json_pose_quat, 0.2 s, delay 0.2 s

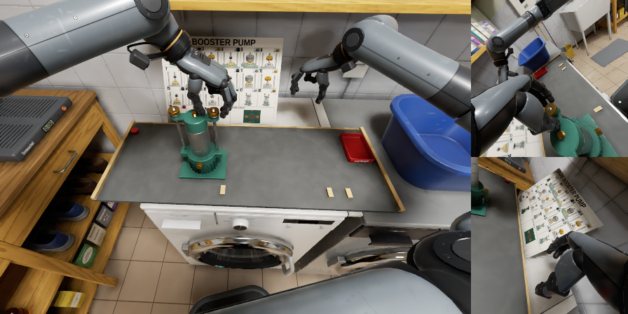R 623 -354 166, 0 -1 -100, 81 58 -1, 67, tips 16 5 124, 27 88 125, 6 89 125, -13 41 67. L 516 -42 237, -1 1 -100, 21 98 1, 34, tips 17 -21 124, 26 -71 125, 6 -72 125, -13 -40 67. Base. Head -12 52. Camera 124 -15 545, 61 -13 -78, -21 -98 0
{"right": {"position": [0.623, -0.354, 0.166], "rotation": [0.000, 0.458, 0.889, -0.004], "gripper": 0.067, "thumb": [0.016, 0.005, 0.124], "index": [0.027, 0.088, 0.125], "middle": [0.006, 0.089, 0.125], "ring": [-0.013, 0.041, 0.067]}, "left": {"position": [0.516, -0.042, 0.237], "rotation": [0.005, -0.103, -0.995, -0.006], "gripper": 0.034, "thumb": [0.017, -0.021, 0.124], "index": [0.026, -0.071, 0.125], "middle": [0.006, -0.072, 0.125], "ring": [-0.013, -0.040, 0.067]}, "base": [0.000, 0.000, 0.000], "head": [-0.210, 0.900]}

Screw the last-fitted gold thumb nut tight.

{"right": {"position": [0.623, -0.355, 0.165], "gripper": 0.068, "thumb": [0.017, 0.004, 0.124], "index": [0.028, 0.089, 0.125], "ring": [-0.013, 0.040, 0.066]}, "left": {"position": [0.514, -0.045, 0.238], "rotation": [0.006, 0.083, -0.997, 0.001], "thumb": [0.016, -0.021, 0.124], "index": [0.025, -0.071, 0.125]}, "base": [0.000, 0.000, -0.001]}
